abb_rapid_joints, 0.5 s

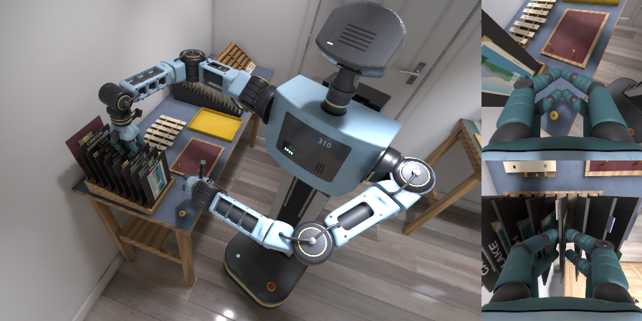R joints -44 87 45 101 -95 91 76, 402 -503 1020, 2 -6 -100, -39 92 -6, 8, tips 19 -12 131, 19 12 131, -19 13 131, -19 -12 131. L joints 65 -12 -93 69 -77 46 -160, 293 -293 939, -36 -66 -66, -75 63 -23, 0, tips 19 5 131, 19 -8 131, -19 -6 130, -19 7 130. Torso joints 755. Base. Camera 638 140 1667, -56 -39 -73, -66 74 11
T_ROB_R: MoveAbsJ [-43.7,87.5,44.8,101.4,-95.1,90.6,76.5], vmax, fine, tool0;
T_ROB_R: g_MoveTo 8.2;
T_ROB_R: Set_thumb [18.6,-12.3,131.0];
T_ROB_R: Set_index [18.6,12.1,130.9];
T_ROB_R: Set_middle [-18.6,12.8,130.7];
T_ROB_R: Set_ring [-18.6,-12.5,130.8];
T_ROB_L: MoveAbsJ [64.9,-12.2,-93.1,68.8,-77.2,46.5,-159.6], vmax, fine, tool0;
T_ROB_L: g_MoveTo 0.0;
T_ROB_L: Set_thumb [18.6,5.2,130.9];
T_ROB_L: Set_index [18.6,-7.6,130.9];
T_ROB_L: Set_middle [-18.6,-5.7,130.4];
T_ROB_L: Set_ring [-18.6,7.3,130.4];
Set_torso [755.1];
Set_base [0.0,0.0,0.0];

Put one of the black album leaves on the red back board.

T_ROB_R: MoveAbsJ [-43.8,87.4,44.7,101.4,-95.1,90.5,76.5], vmax, fine, tool0;
T_ROB_R: g_MoveTo 0.0;
T_ROB_R: Set_thumb [18.6,-7.3,131.0];
T_ROB_R: Set_index [18.6,7.4,131.1];
T_ROB_R: Set_middle [-18.6,8.9,130.7];
T_ROB_R: Set_ring [-18.6,-7.4,131.2];
T_ROB_L: MoveAbsJ [64.9,-12.2,-93.1,68.7,-77.2,46.5,-159.7], vmax, fine, tool0;
T_ROB_L: Set_thumb [18.6,3.0,129.9];
T_ROB_L: Set_index [18.6,-3.0,129.1];
T_ROB_L: Set_middle [-18.6,-2.3,128.8];
T_ROB_L: Set_ring [-18.6,3.3,128.9];
Set_base [0.0,0.1,0.0];
